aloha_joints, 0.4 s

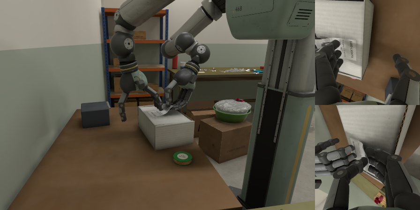R joints 38 34 -75 129 -65 -78 -37, 413 -37 115, 60 20 -78, -79 -2 -62, 0, tips 0 -8 144, 23 4 145, 0 6 147, -23 5 146. L joints 90 -7 -122 58 -67 30 -22, 528 -31 105, -24 -1 -97, 97 2 -24, 115, tips 0 67 145, 23 -65 147, 0 -66 147, -23 -65 147. Torso joints 803. Base. Camera 693 623 340, -31 -90 -30, -95 33 1
[1.575, -0.124, -2.127, 1.010, -1.176, 0.518, -0.384, 0.91, 0.000, 0.067, 0.145, 0.023, -0.065, 0.147, 0.000, -0.066, 0.147, -0.023, -0.065, 0.147, 0.665, 0.593, -1.308, 2.253, -1.134, -1.362, -0.651, 0.00, 0.000, -0.008, 0.144, 0.023, 0.004, 0.145, 0.000, 0.006, 0.147, -0.023, 0.005, 0.146, 0.803, 0.000, 0.000, 0.000]

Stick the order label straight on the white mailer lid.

[1.516, -0.136, -2.146, 0.982, -1.150, 0.503, -0.387, 0.91, 0.000, 0.067, 0.145, 0.023, -0.065, 0.147, 0.000, -0.066, 0.147, -0.023, -0.065, 0.147, 0.652, 0.587, -1.293, 2.251, -1.144, -1.366, -0.654, 0.00, 0.000, -0.006, 0.143, 0.023, 0.005, 0.145, 0.000, -0.001, 0.144, -0.023, 0.005, 0.146, 0.803, 0.000, 0.000, -0.001]
